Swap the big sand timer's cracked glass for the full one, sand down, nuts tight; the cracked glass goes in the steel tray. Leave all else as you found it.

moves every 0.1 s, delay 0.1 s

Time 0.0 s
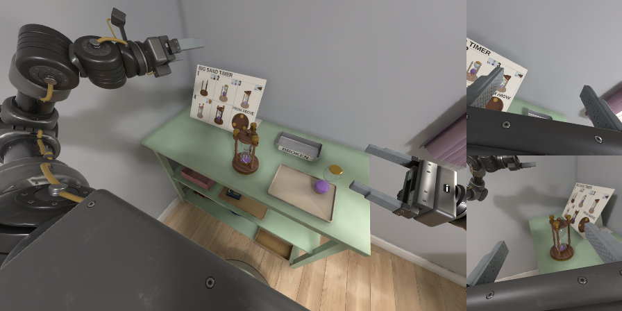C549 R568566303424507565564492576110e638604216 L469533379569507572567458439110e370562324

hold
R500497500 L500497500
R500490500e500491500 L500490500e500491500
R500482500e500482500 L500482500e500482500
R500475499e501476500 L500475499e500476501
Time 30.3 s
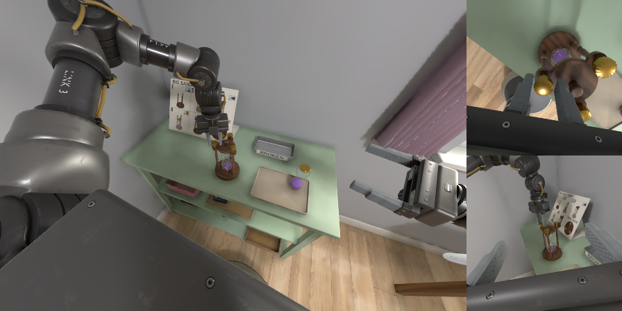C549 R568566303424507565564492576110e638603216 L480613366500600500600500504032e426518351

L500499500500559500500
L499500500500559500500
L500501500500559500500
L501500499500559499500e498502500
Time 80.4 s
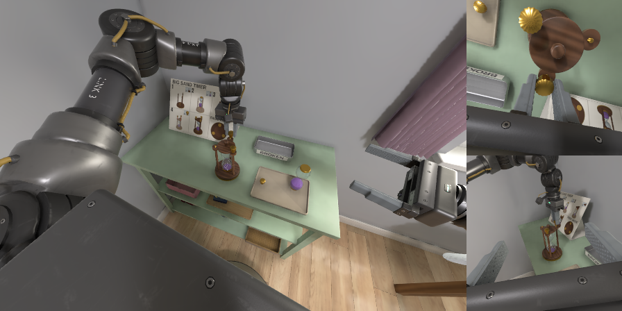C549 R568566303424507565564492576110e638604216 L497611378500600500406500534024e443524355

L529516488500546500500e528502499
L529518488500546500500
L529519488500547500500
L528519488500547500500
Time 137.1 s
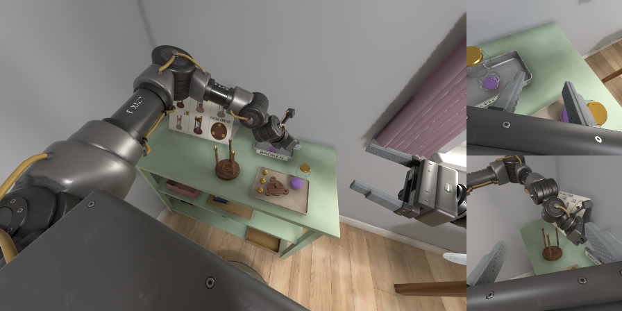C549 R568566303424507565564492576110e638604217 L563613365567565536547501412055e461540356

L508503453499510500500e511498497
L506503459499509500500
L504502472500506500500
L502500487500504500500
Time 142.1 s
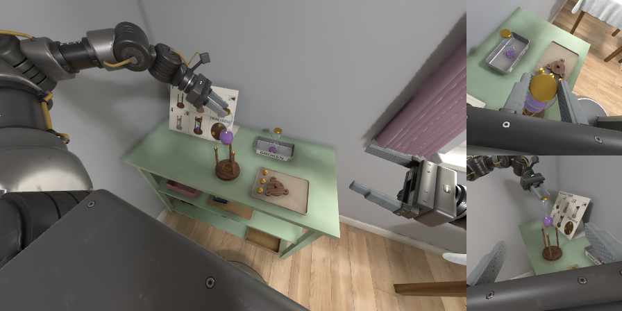C549 R568566303424507565564492576110e638604216 L493575367576565496495500400039e385529336

L499501500
L499513500
L500527499
L500541499500500501500
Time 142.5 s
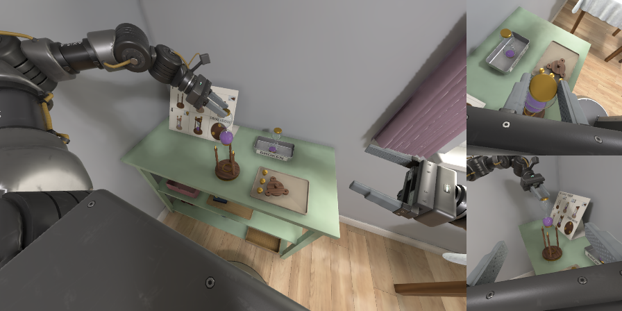C549 R568566303424507565564492576110e638604216 L493576367576565496495500400039e385530336

L500548500500500502500
L500552500
L499550500e504517506
L499546500e505515506
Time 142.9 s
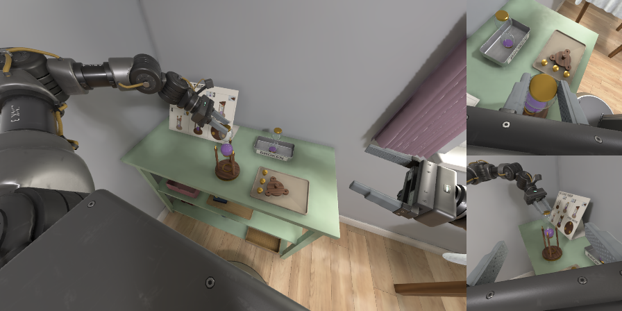C549 R568566303424507565564492576110e638604216 L493595367575567496495500400039e386537339

L499541500
L500534499
L500529499
L500523500
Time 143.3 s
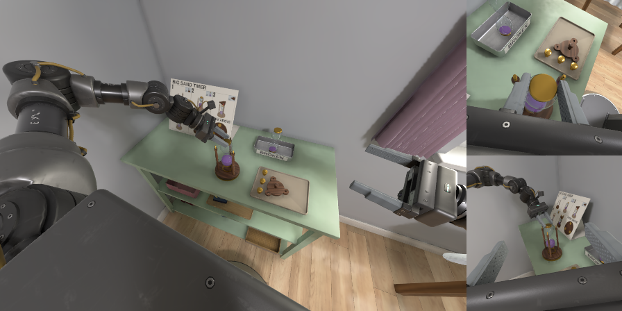C549 R568566303424507565564492576110e638604216 L493612367575567496495500400039e388543341

L499517500
L499509500
hold
hold
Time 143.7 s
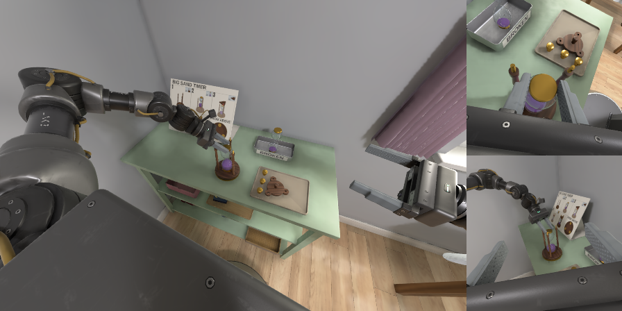C549 R568566303424507565564492576110e638604216 L493620367575566496495500400039e390547342

L500501500
hold
L500501500500500501512
hold
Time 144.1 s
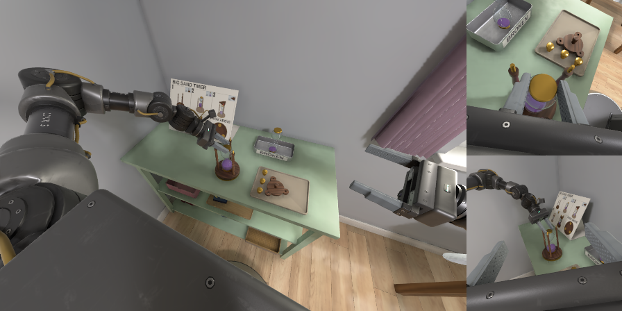C549 R568566303424507565564492576110e638604216 L493620367575566496495500400039e390547342

hold
hold
L500492500
L500479500
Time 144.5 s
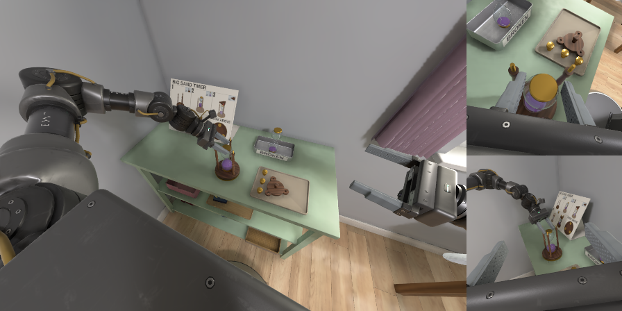C549 R568566303424507565564492576110e638604216 L493620367574567496495500400051e390547342

L503473498500499500489
L508477495500498500500
L517488490500496500500e507492504
L529497484500494500500e518494511
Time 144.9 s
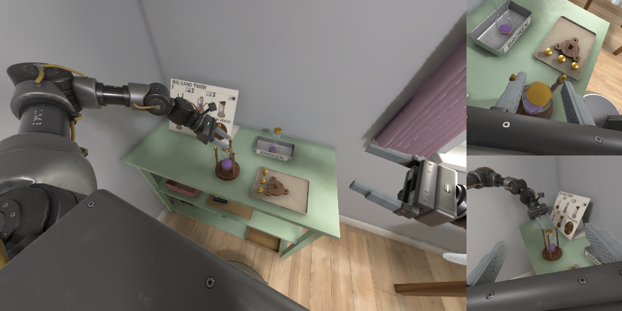C549 R568566303424507565564492576110e638604217 L494611367574567498497500400049e389544342

L539506479500493500500
L543512476500492500500
L544516475500491499500
L543519475500490499500e547512521
